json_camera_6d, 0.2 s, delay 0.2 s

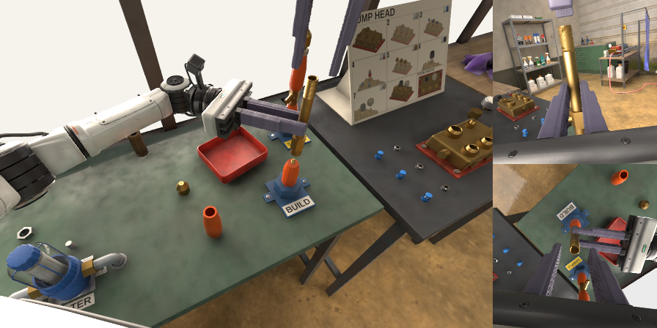R 100 -146 344, 0 64 77, -92 -29 25, 42. L 98 -72 435, 92 28 -27, -38 71 -60, 17. Base. Head 12 50. Camera 502, 0 -64 -77
{"right": {"position": [0.100, -0.146, 0.344], "rotation": [-0.382, 0.711, -0.591, -0.924, -0.292, 0.246], "gripper": 0.042}, "left": {"position": [0.098, -0.072, 0.435], "rotation": [-0.022, -0.652, -0.758, -0.384, 0.705, -0.596], "gripper": 0.017}, "base": [0.000, 0.000, 0.000], "head": [0.209, 0.874]}

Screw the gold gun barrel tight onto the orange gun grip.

{"right": {"position": [0.100, -0.142, 0.351], "rotation": [-0.383, 0.710, -0.592, -0.924, -0.292, 0.247], "gripper": 0.042}, "left": {"position": [0.097, -0.072, 0.435], "rotation": [-0.023, -0.652, -0.758, -0.383, 0.706, -0.596], "gripper": 0.001}, "base": [0.000, 0.000, 0.000], "head": [0.209, 0.874]}
